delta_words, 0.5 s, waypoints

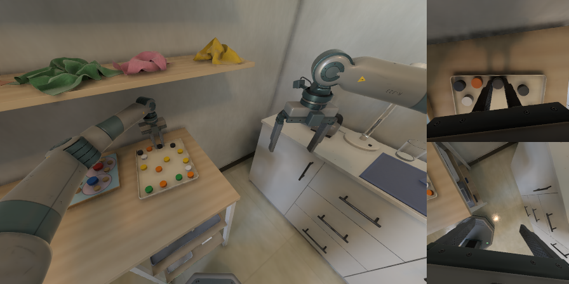R 277 345 371, 0 100 0, 100 0 -1, 128. L -320 564 629, 0 100 0, 84 0 54, 30. Base. Camera 585, 0 65 76, 100 0 0

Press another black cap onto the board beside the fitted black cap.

R right 0 tipaway 0 L left 36 up 41 near 27 tipaway 0 close 30 B500500500
